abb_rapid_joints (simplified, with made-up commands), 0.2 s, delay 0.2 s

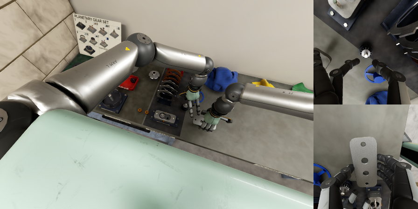R joints 80 35 -115 104 -62 -16 -24, 446 -175 935, 1 0 -100, -100 -1 -1, 53, tips 0 -37 145, 23 34 147, 0 34 147, -23 34 147. L joints 80 -4 -113 61 -66 1 14, 544 -43 949, 1 0 -100, 80 60 1, 29, tips 0 25 145, 23 -103 129, 0 -22 147, -23 -103 129. Torso joints 930. Base. Head 19 62. Camera 117 19 1637, 44 15 -88, 33 -95 0
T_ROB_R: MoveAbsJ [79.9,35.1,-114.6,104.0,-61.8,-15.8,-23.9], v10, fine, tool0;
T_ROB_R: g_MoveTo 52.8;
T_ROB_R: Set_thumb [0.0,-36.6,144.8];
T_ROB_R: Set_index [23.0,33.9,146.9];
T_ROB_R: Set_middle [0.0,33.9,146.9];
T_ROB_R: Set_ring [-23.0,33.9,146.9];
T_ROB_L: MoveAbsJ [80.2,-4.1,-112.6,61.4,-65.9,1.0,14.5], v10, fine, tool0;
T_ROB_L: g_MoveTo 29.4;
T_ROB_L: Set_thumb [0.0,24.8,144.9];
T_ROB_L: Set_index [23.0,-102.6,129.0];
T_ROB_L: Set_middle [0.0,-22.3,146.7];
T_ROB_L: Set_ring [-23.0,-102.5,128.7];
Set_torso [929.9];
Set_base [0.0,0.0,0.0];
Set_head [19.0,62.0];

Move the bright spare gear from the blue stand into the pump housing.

T_ROB_R: MoveAbsJ [80.0,35.2,-114.5,104.1,-61.8,-15.8,-23.9], v10, fine, tool0;
T_ROB_R: g_MoveTo 38.1;
T_ROB_R: Set_thumb [0.0,-20.2,141.2];
T_ROB_R: Set_index [23.0,25.2,145.1];
T_ROB_R: Set_middle [0.0,25.2,145.1];
T_ROB_R: Set_ring [-23.0,25.1,145.1];
T_ROB_L: MoveAbsJ [76.7,-5.1,-114.4,56.7,-62.9,1.1,11.6], v100, fine, tool0;
T_ROB_L: g_MoveTo 26.8;
T_ROB_L: Set_thumb [0.0,23.8,144.9];
T_ROB_L: Set_index [23.0,-102.9,128.6];
T_ROB_L: Set_middle [0.0,-22.0,146.1];
T_ROB_L: Set_ring [-23.0,-102.5,129.7];
Set_base [0.0,0.1,0.0];
